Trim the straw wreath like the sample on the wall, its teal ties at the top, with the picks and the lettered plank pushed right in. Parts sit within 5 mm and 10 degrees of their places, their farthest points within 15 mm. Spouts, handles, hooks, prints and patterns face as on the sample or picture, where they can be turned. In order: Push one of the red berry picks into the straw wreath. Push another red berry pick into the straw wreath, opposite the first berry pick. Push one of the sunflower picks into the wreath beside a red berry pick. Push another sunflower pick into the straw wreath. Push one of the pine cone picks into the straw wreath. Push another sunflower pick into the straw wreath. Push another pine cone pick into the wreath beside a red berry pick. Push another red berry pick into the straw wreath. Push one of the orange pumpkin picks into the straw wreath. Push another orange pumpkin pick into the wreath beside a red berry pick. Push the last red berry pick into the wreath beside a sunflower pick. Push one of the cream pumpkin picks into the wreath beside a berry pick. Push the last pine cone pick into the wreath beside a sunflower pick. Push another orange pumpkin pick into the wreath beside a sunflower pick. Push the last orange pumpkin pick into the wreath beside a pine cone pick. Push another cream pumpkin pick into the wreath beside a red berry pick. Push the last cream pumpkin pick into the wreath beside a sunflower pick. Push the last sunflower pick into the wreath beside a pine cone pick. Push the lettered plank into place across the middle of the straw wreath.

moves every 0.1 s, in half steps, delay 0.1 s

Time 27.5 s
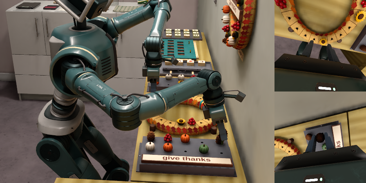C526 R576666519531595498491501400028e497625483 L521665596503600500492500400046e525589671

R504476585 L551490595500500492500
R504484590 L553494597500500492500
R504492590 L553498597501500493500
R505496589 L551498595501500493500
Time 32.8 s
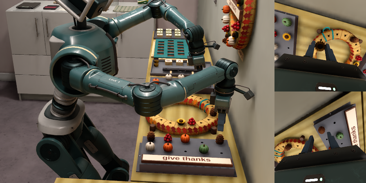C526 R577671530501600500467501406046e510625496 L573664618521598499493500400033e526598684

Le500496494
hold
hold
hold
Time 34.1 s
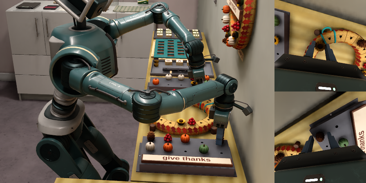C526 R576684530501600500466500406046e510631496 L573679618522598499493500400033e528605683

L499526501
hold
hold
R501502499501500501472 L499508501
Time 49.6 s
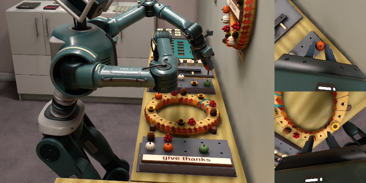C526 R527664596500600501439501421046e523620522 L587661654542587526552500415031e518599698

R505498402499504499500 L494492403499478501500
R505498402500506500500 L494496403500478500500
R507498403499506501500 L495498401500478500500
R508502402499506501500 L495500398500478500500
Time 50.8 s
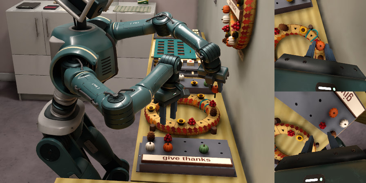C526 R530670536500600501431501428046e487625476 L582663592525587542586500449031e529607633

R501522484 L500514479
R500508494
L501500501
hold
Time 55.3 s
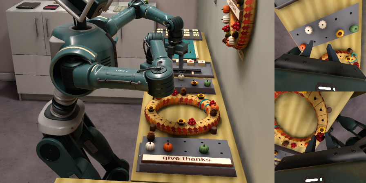C526 R519663589500600500420500440030e520617514 L546665664506600506579499439046e500607720

R491518546 L471530555492504509500
R493518531501504499500 L482534535495502506500
R496512513501502499500 L491522516
R499504504 L497506506500500500500
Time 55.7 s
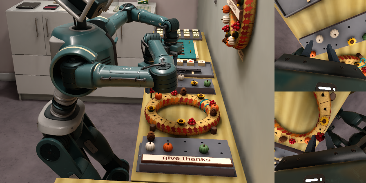C526 R517667598500600501418500442030e523619524 L541671675500600500578500437046e488614728

L500500500
hold
R501504499 L500504500
R501528499 L501522499
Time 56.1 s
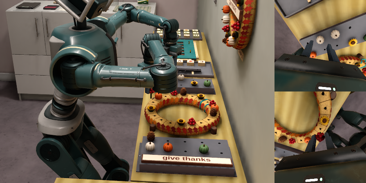C526 R517667599500600501418500442030e524619524 L541672675501600500578499437046e487615729

R500552500 L501542499
R500554500 L501546499
R500542500 L500538500
R500536500 L499528501
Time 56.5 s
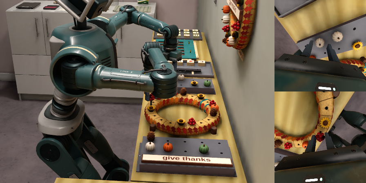C526 R517677598500600501418500442030e524625524 L541680675501600500578500437046e488617728

R500534500 L500520500
R501538499 L500514500
R501536499 L500510500
R500524500 L500504500
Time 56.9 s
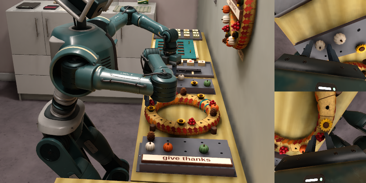C526 R517683598500600501419500442030e523628524 L541684675501600500578500437046e488618728

hold
hold
R501508499 L501502501499500501472
R503504500500500500516 L501502501500500500460
R503502500 L501500499500500500460
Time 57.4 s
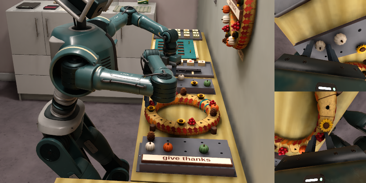C526 R517683598500600501419500442030e523628524 L541684675501600500578499437035e488618728

L501500499500500500465
hold
hold
R500500500
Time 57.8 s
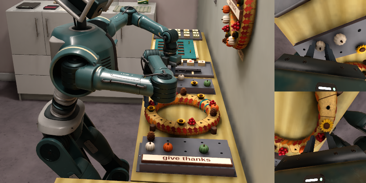C526 R517683598500600501419500442046e523628524 L541684675501600500578499437031e488618728

R499496499 L500498500
R499482499 L500486500
R500464500 L500470500
R500444500 L500454500
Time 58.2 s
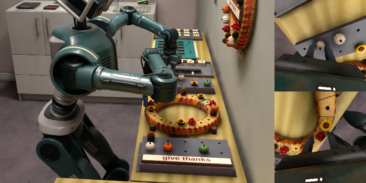C526 R517680598500600501419500442046e524626524 L541681675501600500578499437031e488618728

R500432497 L500442497e499482499
R499440477499498501500 L495434482500504500500e504474496
R499454453499496501500 L490436464500506500500
R500470432500494500500 L482446440500506500500
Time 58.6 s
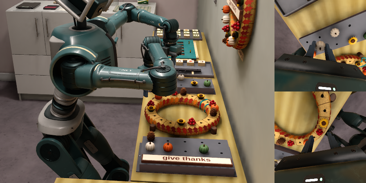C526 R517667594500600501419500441046e522620519 L540668672501600500576499435031e489613728

R501482419500494500500 L477462422500506500500
R500490414500494500500 L472476412500506503500
R499494412500494500500 L472484406499506501500
R499498412499494499500 L470492405500506500500e559462451
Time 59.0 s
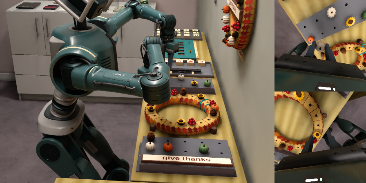C526 R516664576500600501422501437046e514620501 L534661653501600500573500432031e499607720

R499500412497494500500 L470498405500506500500
R499502412499492501500 L472500406499506501500
R497504414500492500500 L473500408499506501500
R497506414500494500500 L472502406499506499500
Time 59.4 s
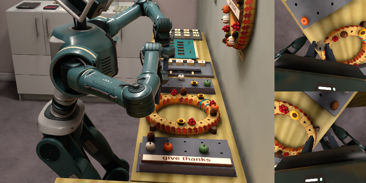C526 R516664557500600501426501433046e499622485 L527661633500600501570500429031e512600707

R499510415499494501500e418504439 L470506408499506499500e551474417
R501518419499494501500e421506447 L472510412499508501500
R500524429500494500500e426506457 L475512418499506501500
R499532450e445508471 L480518436500504500500
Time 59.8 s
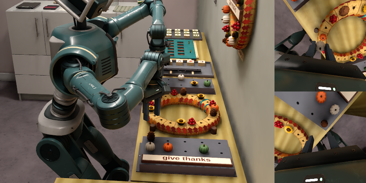C526 R515668539500600501429501430046e482623473 L521663614500600500566500425031e523596688

R499532472500496500500 L487522458499504499500
R501520487 L492516479
R500506497
L500500500
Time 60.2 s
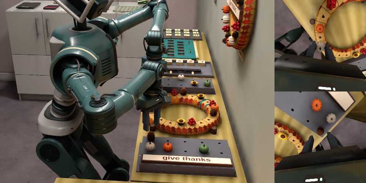C526 R515672536500600501430501428046e477625471 L519666608501600500565499424031e525596682

hold
R500504500 L501504501
R500522500 L501528501
R500542500499500499500 L501552501
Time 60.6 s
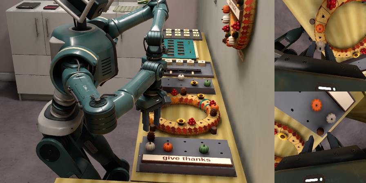C526 R515674536500600501430501429046e477625471 L519668609501600500565499424031e526598682

R501546499 L501554499
R501536499 L500542500
R500526500500502500500 L500536500
R500520500 L500534500
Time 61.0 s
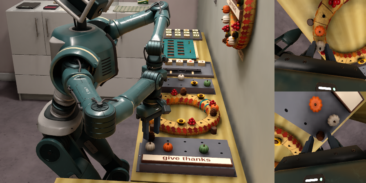C526 R515682535500600500430501429046e477628471 L519678608501600500565499424031e528603681

R500516500 L500536500
R500510500 L500536500e507512490
R500504500 L500526500
hold
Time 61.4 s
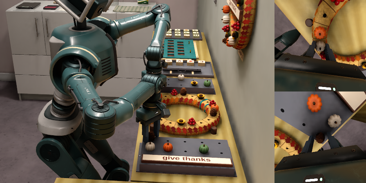C526 R515685535501600500430501429046e477628471 L519682608501600500565499424031e529604679

hold
hold
R501500501500500500472 L500508500
R501502501500500500460 L500502500500500500515
R501500499500500500460
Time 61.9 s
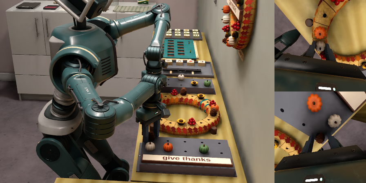C526 R515685535500600500430501429040e477629471 L519682608501600500565499424032e529604679

R500500500500500500465
hold
R500498500 L501496501
R500486500 L501482501
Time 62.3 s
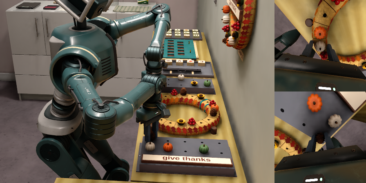C526 R515685535500600500430500429028e477629471 L519683608501600500565499424046e529604679

R500472500 L501464499
R499454499 L501442499
R500442500 L502432504
R502434510500496500500 L501436528500506500500
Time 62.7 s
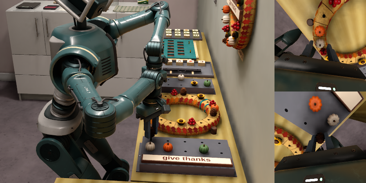C526 R515677535501600500430501429028e477626471 L519673608501600500565499424046e527599682

R504434525499492501500 L504450555501512501500
R506444549499492501500 L508466580501516501500
R508458572500492500500 L509482597500518500500e444508597
R510474585500492500500 L508492604500518500500e434518602
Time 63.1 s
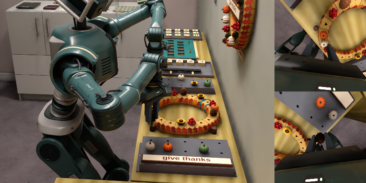C526 R516664543500600500433500426028e489622477 L521664622501600500558500418046e518598699

R510488587500492500500 L506498603500518500500e428530597
R510498590500490500500 L509504603501518501500e423538590
R510502590503490500500 L509508603501518501500e419540580
R510508587503492500500 L507516596500516500500e418538566
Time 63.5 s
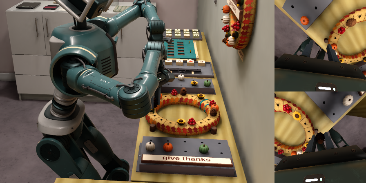C526 R518662562500600500438500421028e507620492 L523663644500600500547500411046e501606719

R509514579500492500500 L505526586501516499500e426540552
R506522559500494500500 L506534562503514500500
R505524539501496499500 L503538538501510501500
R502518518 L502524515
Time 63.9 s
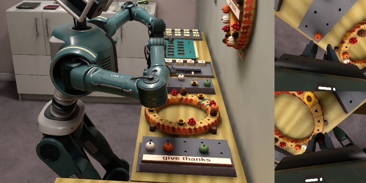C526 R520665577500600500442500418028e515621504 L524669660500600500537500407046e489613727

L500508503501502499500
L500500500
hold
R500504497 L500504500
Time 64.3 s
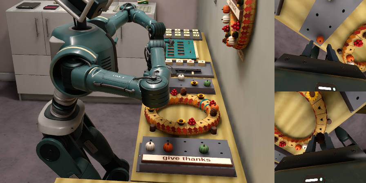C526 R520667578500600501443501418028e516622504 L524672661501600501535500406046e489614728

R500528497 L501522499
R499552499499498501500 L500542497
R500552500 L500546500
R500542500 L500538500
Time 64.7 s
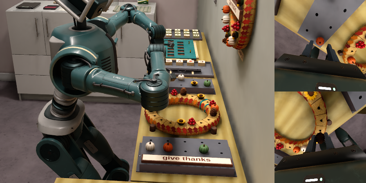C526 R520673578500600500443500418028e515625504 L524676661501600501535500406046e490615727

R500536500501500499500 L500528500
R500536500 L499520499
R501536499 L500514500
R501536499 L500510500
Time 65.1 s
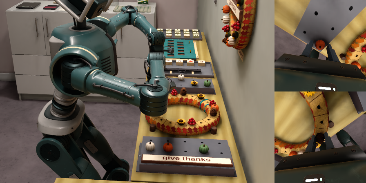C526 R520681578500600500444500417028e515630504 L524683661501600501535500406046e491617727

R501524499
hold
hold
R501508499 L503500500499500501472
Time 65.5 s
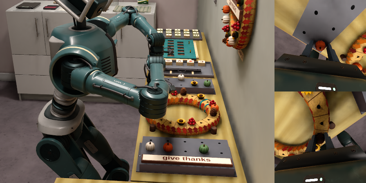C526 R520683578500600500444500417028e515631504 L524684661501600501535500406046e491618727

R501504499500500500518 L503502500499500501460
R501502499 L500502500500500500460
L500500500500500500467
hold
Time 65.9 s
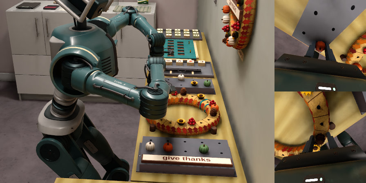C526 R520684578500600500444500417046e515631503 L524684661500600500535500406031e490618727

R500496500 L500498500
R500482500 L500486500
R500464500 L500472500
R500444500 L500454500
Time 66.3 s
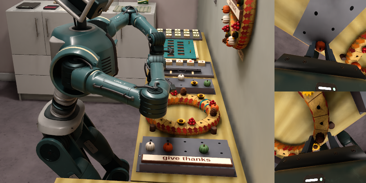C526 R520680578500600501444501417046e515629503 L524681661500600500535500406031e490617728

R501434496e503456500 L501442499
R504436474500498500500 L511434491500506500500e508474494
R509450449499496501500 L522434479500510500500e526466483
R512468424499494501500 L541446461500512500500e549458467
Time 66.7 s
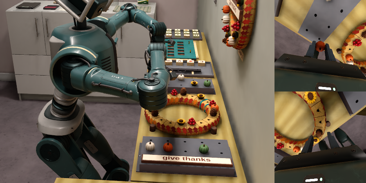C526 R521668574500600501444501417046e514622502 L526669660501600500533499405031e490614727

R516482412500492500500 L556460448500514500500e566462455
R517492404500492500500 L564474442500516500500
R515496403500492500500 L567486439500516500500
R516498406500492500500 L568494440501514499500
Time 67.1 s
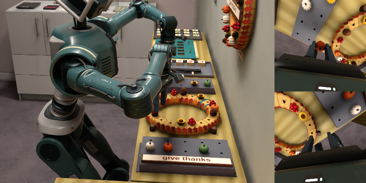C526 R524664552500600501450501414046e498622483 L539661647500600500521500402031e506605715

R516500406500494500500 L567500439501514499500
R517506404499494501500 L568502437499516499500
R516510406499492501500 L567504439499516499500e549494434
R516516412499492499500 L564508442499514499500e545496433
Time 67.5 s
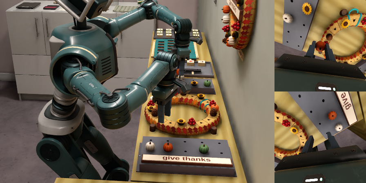C526 R527665532500600501454501411046e483623474 L553661633500600500510500400031e519604700

R513524420499494499500 L560514446499512499500e540500436
R509534443500494500500 L546520458499510499500e530510452
R506536467 L530524473501508499500
R502522486 L515516489
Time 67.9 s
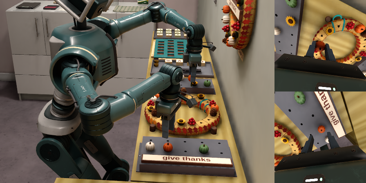C526 R529670520500600501458501409046e474625470 L563664625500600500503500400031e525604691

L506506497
R500500500 L500500500499500499500
hold
hold
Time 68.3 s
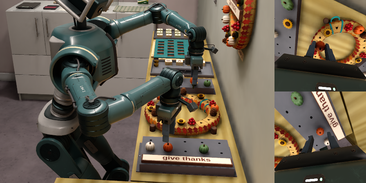C526 R529672518500600501458501409046e473625470 L564666623501600500501500400031e526605689

R500522500500498500500 L501528501
R500544500 L501554501
R500548500 L499556501
R500538500 L499540501
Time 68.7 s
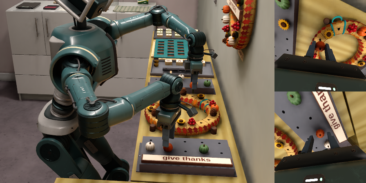C526 R529678518500600501459501409046e473626470 L564673624501600500501500400031e527608689

R499526501 L500536500
R500520500 L500536500
R500514500 L500538500
R503510500 L500538500
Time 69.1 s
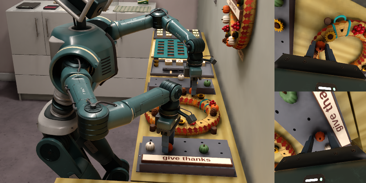C526 R529684518500600501459501409046e473628470 L564679624501600500502500400031e527612689

L500528500
R500502500
hold
hold
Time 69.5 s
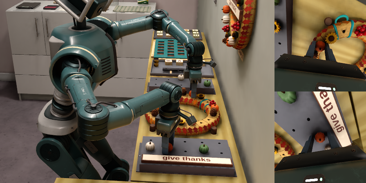C526 R529685518501600501459501409046e472629470 L564682624501600500502500400031e528613688

R503500500500500500472 L500508500
R503502500500500500460 L500502500500500500515
R503502500500500500460
R500500500500500500466
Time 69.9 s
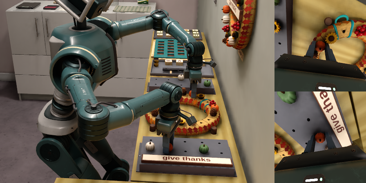C526 R529685518500600500459501409031e472629470 L564682624501600500501500400041e528613688

hold
R500498500 L500496500
R500486500 L500482500
R500472500 L500464500
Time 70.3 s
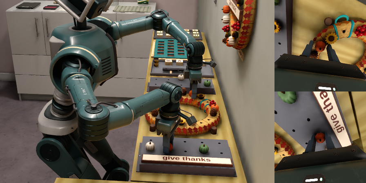C526 R529684518501600501459501409030e472628470 L564681624501600500502500400046e527613689

R500454500 L500442500
R500442503 L500430506500502500500e490462505
R499432516 L497436527500506497500
R497430536499498501500e530476511 L492450553500508494500e485482522
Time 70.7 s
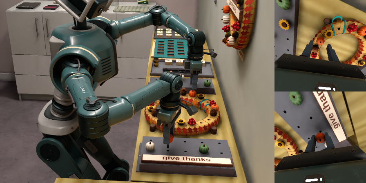C526 R529672520501600501459501409030e474626470 L564668626502600500500500400046e525606691

R496442564499496501500 L488466578500512492500e456490569
R494460587500494500500 L486480593499514489500
R493478599500494500500 L483490598499514489500
R493488602500496500500 L483498598500512492500
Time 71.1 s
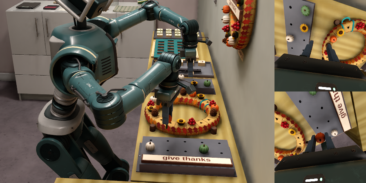C526 R528663534501600500462501408030e483622474 L561663642508600499491500400046e517605703

R492498604500496500500 L485502600498512490500
R492502604 L485506597499514489500
R493508599503496500500 L484516594499514489500
R494514589503496500500 L487526583500512492500
